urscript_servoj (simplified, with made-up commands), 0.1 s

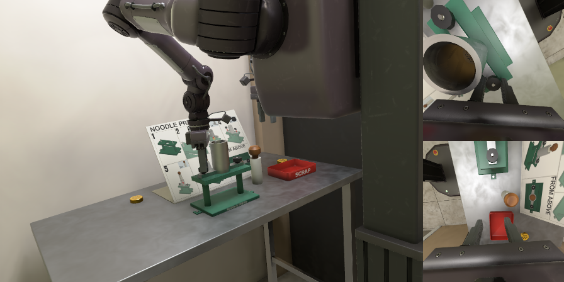R joints 117 49 -120 109 -76 14 58, 461 -233 248, 0 0 -100, 100 0 0, 44. L joints 108 12 -128 96 -54 14 -137, 470 52 144, 0 0 -100, -77 64 0, 30. Torso joints 804. Base. Camera -364 579 421, 81 -55 -20, -58 -81 -11
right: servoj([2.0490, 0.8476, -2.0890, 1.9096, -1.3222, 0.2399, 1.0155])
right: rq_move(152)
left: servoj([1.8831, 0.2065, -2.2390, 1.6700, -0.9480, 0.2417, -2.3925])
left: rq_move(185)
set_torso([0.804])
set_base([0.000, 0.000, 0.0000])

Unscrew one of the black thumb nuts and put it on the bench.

right: servoj([2.0503, 0.8493, -2.0884, 1.9132, -1.3229, 0.2393, 1.0173])
left: servoj([1.8209, 0.2521, -2.1494, 1.6627, -1.0352, 0.1849, -1.9466])
left: rq_move(221)
set_base([0.000, 0.000, -0.0005])
